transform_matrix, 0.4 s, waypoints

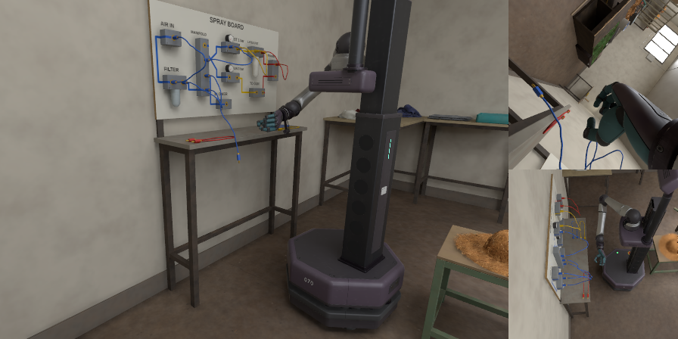R 325 274 835, 49 86 -14, -86 45 -25, 13, tips 18 27 106, 17 67 108, 6 43 74, -10 40 66, -21 39 59. Base. Camera -670 1207 996, 71 -66 -25, -67 -74 2
matrix: 0.153 -0.857 0.492 0.325 -0.239 0.451 0.860 0.274 -0.959 -0.249 -0.136 0.835; gripper: 0.013; thumb: 0.018 0.027 0.106; index: 0.017 0.067 0.108; middle: 0.006 0.043 0.074; ring: -0.010 0.040 0.066; little: -0.021 0.039 0.059
base: 0.000 0.000 0.000

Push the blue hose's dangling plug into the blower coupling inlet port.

matrix: -0.213 -0.842 0.496 0.353 -0.198 0.534 0.822 0.290 -0.957 0.077 -0.281 0.745; index: 0.017 0.066 0.107; middle: 0.006 0.044 0.075; ring: -0.010 0.040 0.065; little: -0.021 0.040 0.059
base: 0.000 0.000 -0.001
